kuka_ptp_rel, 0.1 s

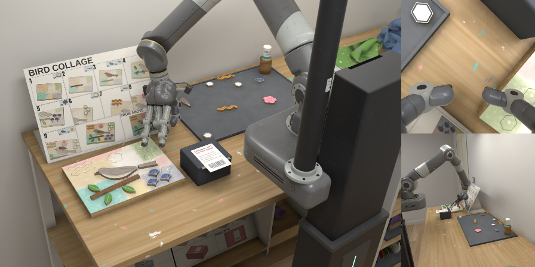R joints 9 51 36 102 -48 63 -98, 509 163 59, -26 -4 -96, -54 84 11, 34, tips 0 -30 158, 30 124 157, 0 28 161, -30 125 157. Torso joints 848. Base. Camera -720 960 1136, 64 -48 -60, -58 -81 3

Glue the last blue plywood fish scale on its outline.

PTP_REL {A1 3.17, A2 -0.73, A3 -0.48, A4 0.83, A5 0.68, A6 -2.69, A7 -0.03}
GRIP(34.2)
